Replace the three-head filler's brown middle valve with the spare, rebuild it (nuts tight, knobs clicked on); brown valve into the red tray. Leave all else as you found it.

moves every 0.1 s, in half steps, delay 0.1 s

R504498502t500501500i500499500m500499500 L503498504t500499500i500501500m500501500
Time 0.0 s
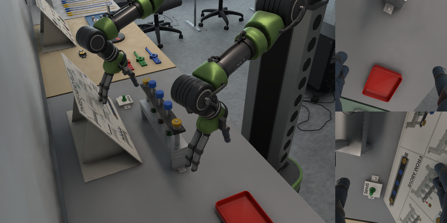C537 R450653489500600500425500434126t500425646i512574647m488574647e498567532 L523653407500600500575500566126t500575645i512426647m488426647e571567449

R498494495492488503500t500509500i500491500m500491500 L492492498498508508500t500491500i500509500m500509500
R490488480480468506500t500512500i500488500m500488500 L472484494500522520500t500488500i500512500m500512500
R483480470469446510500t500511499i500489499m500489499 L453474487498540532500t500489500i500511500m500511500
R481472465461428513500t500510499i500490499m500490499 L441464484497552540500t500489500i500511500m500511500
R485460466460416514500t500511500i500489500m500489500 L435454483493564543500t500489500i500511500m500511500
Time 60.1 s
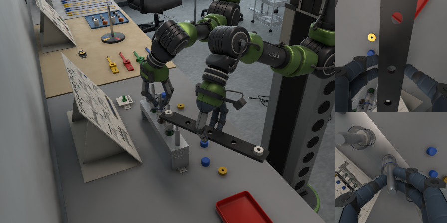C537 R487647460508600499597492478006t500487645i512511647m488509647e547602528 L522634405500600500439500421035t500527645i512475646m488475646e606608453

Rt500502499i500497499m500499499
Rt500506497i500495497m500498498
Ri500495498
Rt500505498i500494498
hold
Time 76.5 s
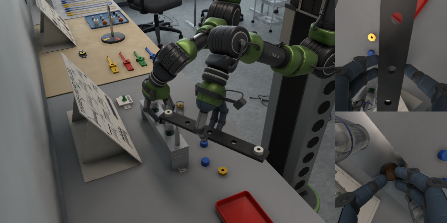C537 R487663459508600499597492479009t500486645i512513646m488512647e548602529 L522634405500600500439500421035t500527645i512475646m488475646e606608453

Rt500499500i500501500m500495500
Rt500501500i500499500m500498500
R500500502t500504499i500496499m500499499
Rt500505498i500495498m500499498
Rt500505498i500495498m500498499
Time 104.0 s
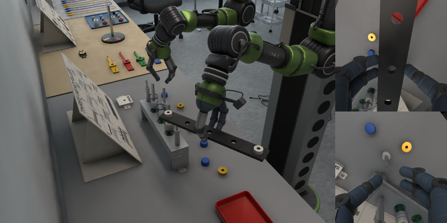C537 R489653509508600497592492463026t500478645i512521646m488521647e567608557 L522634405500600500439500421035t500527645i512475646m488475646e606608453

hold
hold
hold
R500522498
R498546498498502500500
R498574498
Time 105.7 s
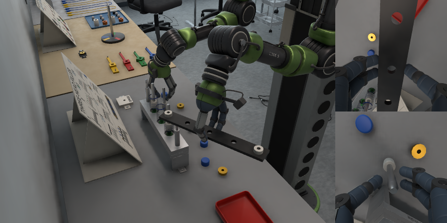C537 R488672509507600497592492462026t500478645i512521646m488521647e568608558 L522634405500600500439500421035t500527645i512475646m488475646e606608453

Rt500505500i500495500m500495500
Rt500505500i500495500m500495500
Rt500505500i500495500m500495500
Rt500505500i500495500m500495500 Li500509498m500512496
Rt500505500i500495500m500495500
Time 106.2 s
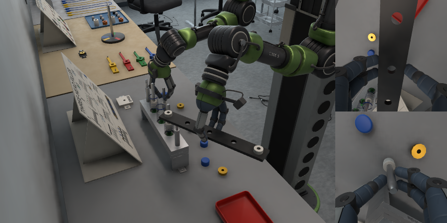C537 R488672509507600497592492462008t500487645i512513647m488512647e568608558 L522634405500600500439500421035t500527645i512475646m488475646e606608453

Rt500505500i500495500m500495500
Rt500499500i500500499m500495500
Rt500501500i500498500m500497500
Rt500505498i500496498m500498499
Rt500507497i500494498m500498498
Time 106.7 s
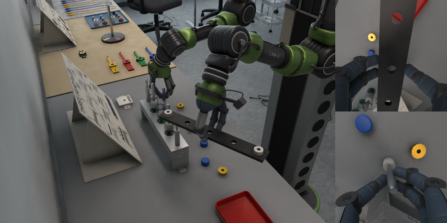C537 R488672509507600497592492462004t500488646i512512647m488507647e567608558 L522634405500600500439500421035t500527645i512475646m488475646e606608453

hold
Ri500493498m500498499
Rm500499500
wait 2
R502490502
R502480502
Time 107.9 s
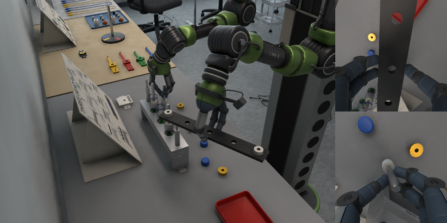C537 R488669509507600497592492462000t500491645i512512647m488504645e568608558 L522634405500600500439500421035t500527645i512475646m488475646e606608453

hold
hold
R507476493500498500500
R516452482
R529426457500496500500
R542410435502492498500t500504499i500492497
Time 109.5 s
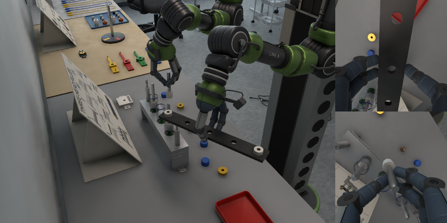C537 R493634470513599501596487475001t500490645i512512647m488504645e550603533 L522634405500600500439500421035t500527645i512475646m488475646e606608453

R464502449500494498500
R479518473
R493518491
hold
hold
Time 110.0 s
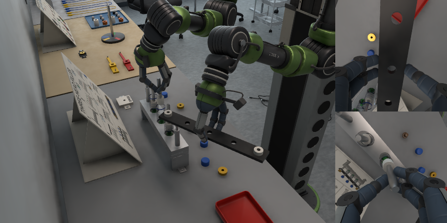C537 R487633459516599502597485478001t500490645i512512647m488504645e543599523 L522634405500600500439500421035t500527645i512475646m488475646e606608453

hold
R500500502
hold
R502500502
R501506504498500502500
R501514504498500504500
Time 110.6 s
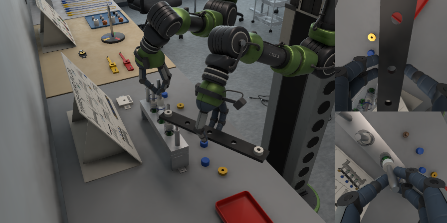C537 R487634459515599502597485479001t500490645i512512647m488504645e543599523 L522634405500600500439500421035t500527645i512475646m488475646e606608453

R501520504
R501524504
R502530502500500502500
R502536502
R502544502
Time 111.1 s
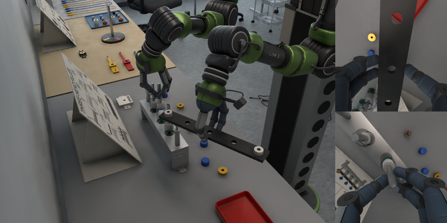C537 R487638459514599501597487479001t500490645i512512647m488504645e544600525 L522634405500600500439500421035t500527645i512475646m488475646e606608453

R502548502
R502542502
R502532502
R502520502
Rt500504499i500491496
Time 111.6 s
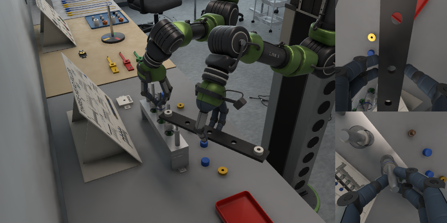C537 R487646459513599501597487479001t500490645i512512647m488504645e545600526 L522634405500600500439500421035t500527645i512475646m488475646e606608453

hold
hold
Rt500503499i500494498
R502498502t500501500i500498500
Rt500499500i500501500m500501500
R502496502t500498500i500502500m500503500
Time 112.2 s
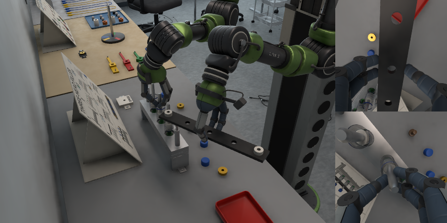C537 R487647459513599501597487479001t500490646i512512647m488504645e545600526 L522634405500600500439500421035t500527645i512475646m488475646e606608453

Rt500496499i500503499m500504500
Rt500495499i500504499m500505500
Rt500490500i500509500m500513501
Ri500506500m500512501
Rm500510501
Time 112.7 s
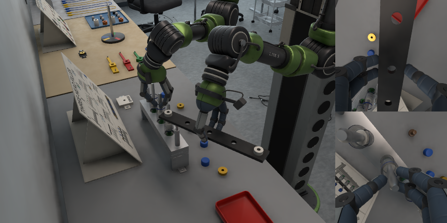C537 R487647459513599501597487479018t500482645i512519647m488513646e545600526 L522634405500600500439500421035t500527645i512475646m488475646e606608453

hold
R502494502
R502476502
R502452502 L499498506
R502428502 L489498521500504500500
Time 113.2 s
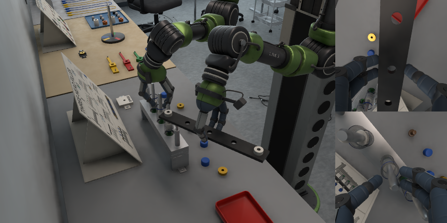C537 R487646459513599501597487479026t500478646i512521647m488520646e545600526 L522634405500600500439500421035t500527645i512475646m488475646e606608453

R501414506 L477498541500510500500
R503412527500500502500 L462496566500516500500
R504420553 L451496585500522500500
R508434586500500504500 L444496598502526500500
R508446612499500506500 L441498604502528500500
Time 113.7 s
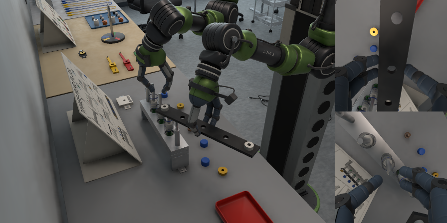C537 R487630463512599500597488479026t500478646i512521647m488520646e545601527 L516634414501600500433500426035t500527645i512475646m488475646e604608454

R510456628501500508500 L441498606502528500500
R511464636501500508500 L441498606500526500500
R513470641501500508500 L441496606500526502500
R513474641501500508500 L441498604500526502500
R513478643501500508500 L441498604502528502500
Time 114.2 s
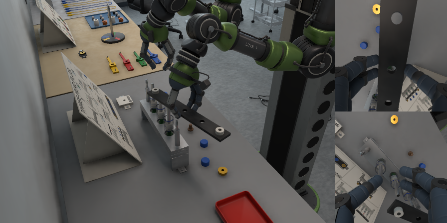C537 R488623484508600500597492479026t500478646i512521647m488520646e551605539 L506634431501600500422500438035t500527645i512475646m488475646e599607454

R513480641501500510500 L441498604502528500500
R514482635501500508500 L441498604502528500500
R513484625501500508500 L441498602500528500500
R510488598501500506500 L446496592500524502500
R507492571 L454498579500522502500
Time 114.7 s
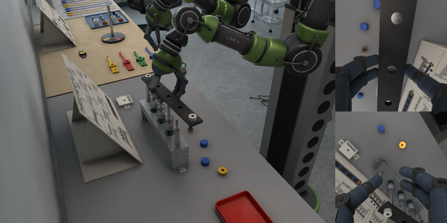C537 R490620510502600499598498479026t500478646i512521647m488520646e563608554 L494634451501600500412501453035t500527645i512475646m488475646e591606456

R505496541501500504500 L469502555
R505498521 L482506534502510500500
L492506515502504500500
L499504506t500488497m500511497
hold
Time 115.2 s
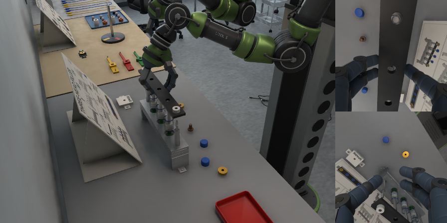C537 R490619519500600500598500479026t500478646i512521647m488520646e568608558 L488634461501600500408500462035t500527645i512475646m488475646e585605458

hold
R502498500
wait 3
L502498498
R502500498
L504498499
L504498499
hold
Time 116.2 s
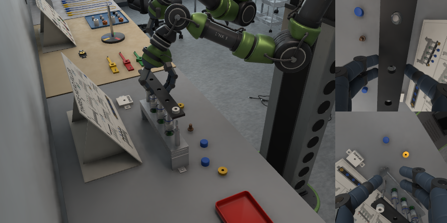C537 R490619519500600500598500479026t500478646i512521647m488520646e568608558 L488635461500600500407500462035t500527645i512475646m488475646e586605458

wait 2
L502504500
L502510500
L502516500
L502518500
L502514500
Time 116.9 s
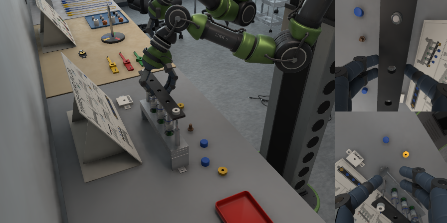C537 R490619519500600500598500479026t500478646i512521647m488520646e568608558 L488636461500600500408500462035t500527645i512475646m488475646e586605458

hold
hold
hold
hold
L504508499
L504518499
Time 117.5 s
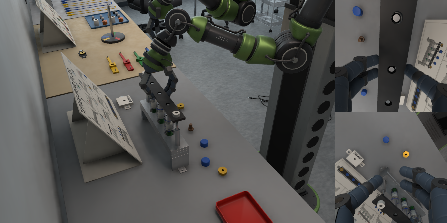C537 R490619519500600500598500479026t500478646i512521647m488520646e568608558 L488638461500600500407500462035t500527645i512475646m488475646e587605458

L504524499
L502524500
hold
hold
hold
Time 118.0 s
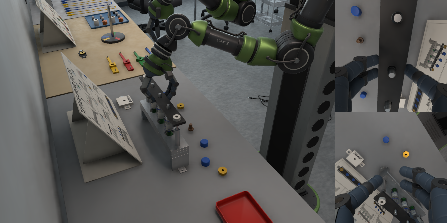C537 R490619519500600500598500479026t500478646i512521647m488520646e568608558 L488642461501600500407501462035t500527645i512475646m488475646e588605458

hold
hold
L502508500
L502516500
L502522500
L502520500
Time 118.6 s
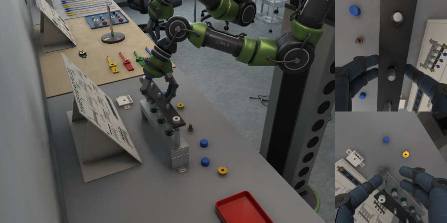C537 R490619519500600500598500479026t500478646i512521647m488520646e568608558 L488644461500600500407500462035t500527645i512475646m488475646e588605458

hold
L502506500
hold
hold
hold
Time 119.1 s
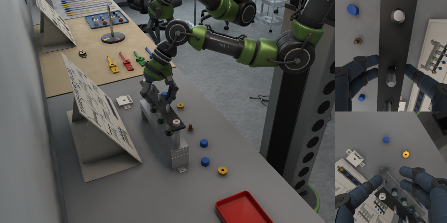C537 R490619519500600500598500479026t500478646i512521647m488520646e568608558 L488646461500600500407500462035t500527645i512475646m488475646e588605458

L504506500
L504512500
L504518500500502500500
L502518500
L502514500
hold
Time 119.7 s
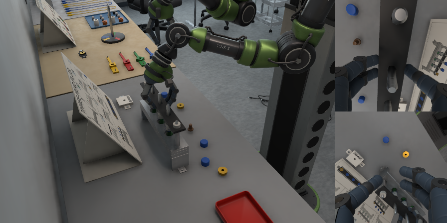C537 R490619519500600500598500479026t500478646i512521647m488520646e568608558 L488649461501600500407501463035t500527645i512475646m488475646e589606458

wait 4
Lt500494499i500505499m500505499
L502498500t500501500i500501500m500501500
L502496500t500501500i500498500m500499500
Lt500502500i500497500m500497500
Lt500503500i500496500m500496500
Lt500507500i500493500m500492500
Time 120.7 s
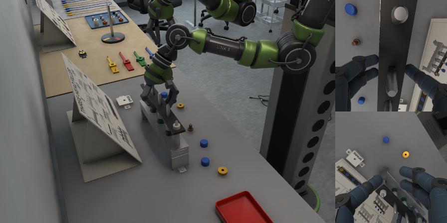C537 R490619519500600500598500479026t500478646i512521647m488520646e568608558 L488650461500600500407500463041t500530645i512472646m488472646e589606458

hold
Lt500504500i500495500
hold
hold
L502470500t500496500i500504500m500504500
L502442500t500489500i500512500m500512500
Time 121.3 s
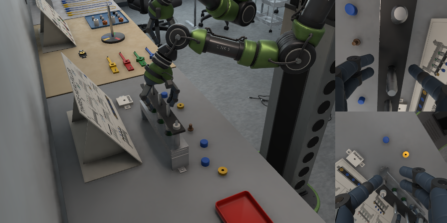C537 R490619519500600500598500479026t500478646i512521647m488520646e568608558 L488649461500600500407500463053t500536645i512466646m488466646e589606458

L502402500t500488500
L504380500500498500500t500489500i500510500m500510500
L513382506500490500500t500491498i500507499m500507499
L523406511500478498500t500499500i500502500m500502500
L540454517502466498500t500491497i500507498m500507498
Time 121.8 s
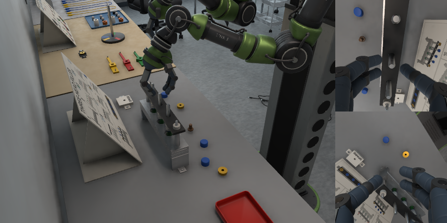C537 R490619519500600500598500479026t500478646i512521647m488520646e568608558 L488632461500600500408500461023t500520644i512480646m488480646e585605459

L550500522504454497500t500480492i500516495m500517494
L558544523504446497500t500497500i500503500m500503500
R504498499 L561574526504444497500t500509504i500494503m500494503
L563598526504442497500i500491503
L563614528504442497500m500494501
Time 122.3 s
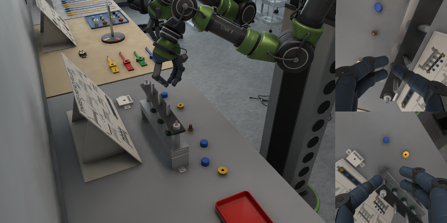C537 R491619519500600500598500479026t500478646i512521647m488520646e568608558 L496633465501600503422503438011t500514643i512485645m488486645e589606460

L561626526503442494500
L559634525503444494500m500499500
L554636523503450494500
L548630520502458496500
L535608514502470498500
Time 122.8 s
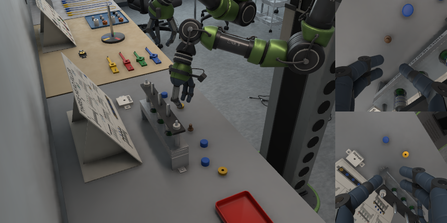C537 R491619519500600500598500479026t500478646i512521647m488520646e568608558 L508659471503600506452507412024t500521646i512480646m488480647e598607459

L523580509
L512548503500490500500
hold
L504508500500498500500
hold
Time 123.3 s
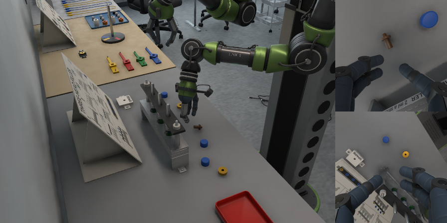C537 R491619519500600500598500479026t500478646i512521647m488520646e568608558 L512671472503600507462507408024t500521646i512480646m488480647e599607459

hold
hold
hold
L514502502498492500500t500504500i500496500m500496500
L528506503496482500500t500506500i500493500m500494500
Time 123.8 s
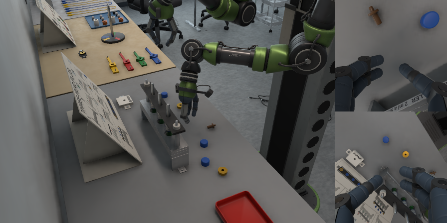C537 R491619519500600500598500479026t500478646i512521647m488520646e568608558 L512672472503600507462508408024t500521646i512480646m488480647e599607459

L546510506494470501500i500494500
L558514507494462501500
L566516506494456501500
L568516506494454501500
L568516506492454501500
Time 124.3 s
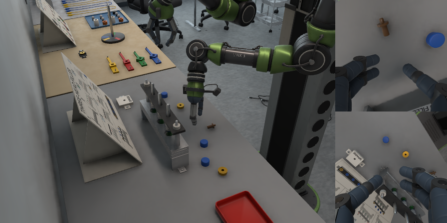C537 R491619519500600500598500479026t500478646i512521647m488520646e568608558 L519674473501600504479505402036t500527646i512474646m488474647e603608458

L564516506492456501500
L554514507494464499500
L542510505496472500500
L528506503498482500500
hold
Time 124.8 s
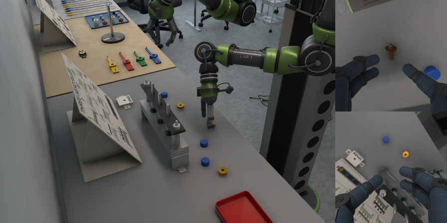C537 R491619519500600500598500479026t500478646i512521647m488520646e568608558 L530676474500600500505500400036t500527646i512474646m488474647e607608457

hold
hold
L502498500
hold
L500502500
L500518500
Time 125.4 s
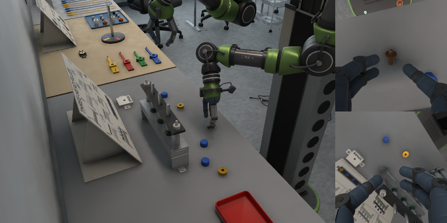C537 R491619519500600500598500479026t500478646i512521647m488520646e568608558 L532677474500600500510500400036t500527646i512474646m488474647e608608457

L500534502
L502544502
L502544502
L502532500
hold
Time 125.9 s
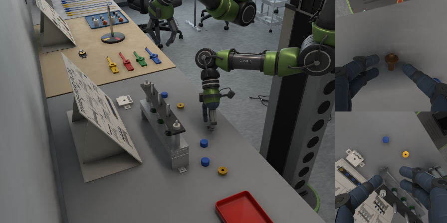C537 R491619519500600500598500479026t500478646i512521647m488520646e568608558 L532683475500600500510500400036t500527646i512474646m488474647e606608457

hold
hold
hold
Lt500495500i500504500m500505500
Li500505500
Lt500495500m500505500
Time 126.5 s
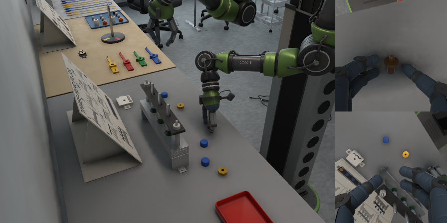C537 R491619519500600500598500479026t500478646i512521647m488520646e568608558 L532685475500600500510500400032t500525646i512475646m488476647e606608458

Lt500495500i500505500m500505500
Lt500495500i500505500m500505500
Lt500495500i500505500m500505500
Lt500495500i500505500m500506500
Lt500495500i500505500m500506500
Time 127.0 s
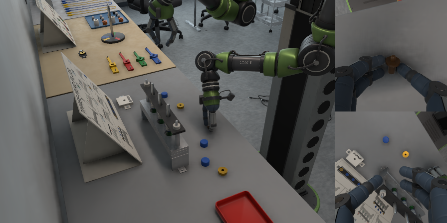C537 R491619519500600500598500479026t500478646i512521647m488520646e568608558 L532685475500600500510500400015t500516646i512483646m488484647e606608457

Lt500495500i500505500m500506500
Lt500500499i500499500m500506500
Lm500506500
Lt500496499i500504499m500502499
L502500500t500492498i500506498m500502498
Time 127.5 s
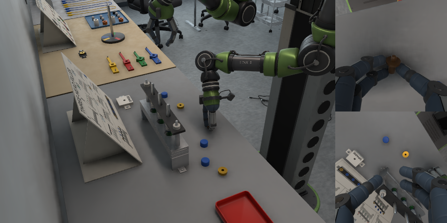C537 R491619519500600500598500479026t500478646i512521647m488520646e568608558 L532685475500600500510500400012t500516645i512483647m488490648e606608457

hold
Lt500494498
Lm500504499
Li500505499
hold
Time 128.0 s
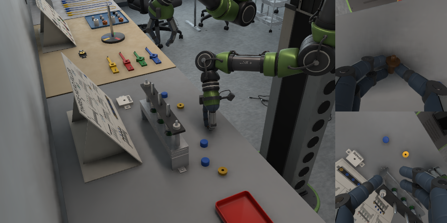C537 R491619519500600500598500479026t500478646i512521647m488520646e568608558 L532685475500600500510500400010t500514645i512484647m488489647e606608457

hold
L502482500
L502466500
L502454500
L502456500
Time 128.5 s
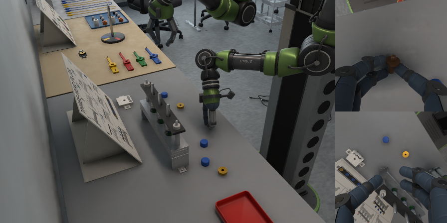C537 R491619519500600500598500479026t500478646i512521647m488520646e568608558 L531682475500600500510500400010t500514645i512484647m488489647e606608457

L502468500
hold
L502492500
hold
hold
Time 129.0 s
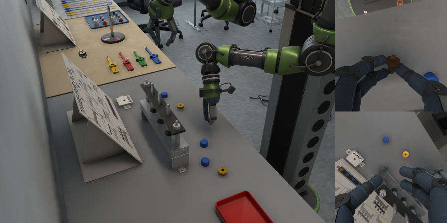C537 R491619519500600500598500479026t500478646i512521647m488520646e568608558 L532677475500600500510500400010t500514645i512484647m488489647e607608457

L503484492
L505470478
L509462445500502500500
L513460411
L517466381500504500500
L519472365
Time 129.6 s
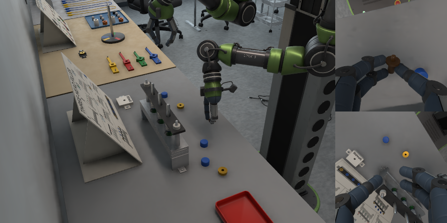C537 R491619519500600500598500479026t500478646i512521647m488520646e568608558 L532673469500600500509500400010t500514645i512484647m488489647e611608455

L519480359
L520484355498504502500
L520488355498504502500
L520490353t500496499i500506498
L520494355498504500500
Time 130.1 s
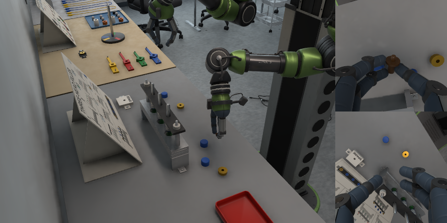C537 R491619519500600500598500479026t500478646i512521647m488520646e568608558 L535669443500600501507501400010t500514645i512484647m488489647e620608455

L520496353498504500500
L520500353
L520500353498504502500
L520504353496504501500
L520506355496504501500
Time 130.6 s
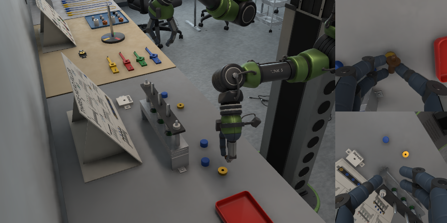C537 R491619519500600500598500479026t500478646i512521647m488520646e568608558 L539668415500600502505501400010t500514646i512485647m488490647e620608459

L520510355496504500500
L520516357498504500500
L519522365
L517528379498504502500
L513532413
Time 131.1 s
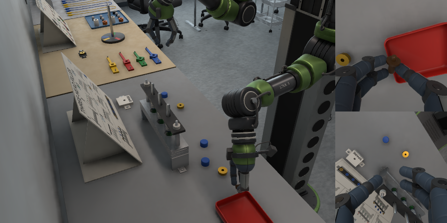C537 R491619519500600500598500479026t500478646i512521647m488520646e568608558 L542670388500600501502501400010t500514646i512485647m488490647e611608456

L509532447
L503524476
L503514492498500500500
hold
hold
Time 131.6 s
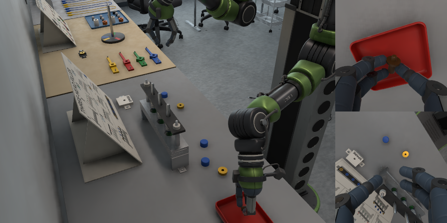C537 R491619519500600500598500479026t500478646i512521647m488520646e568608558 L543676377500600500501500400010t500514646i512485647m488490647e607608452

L500500500
hold
L500500500
L500508502
L502518502
L502530502
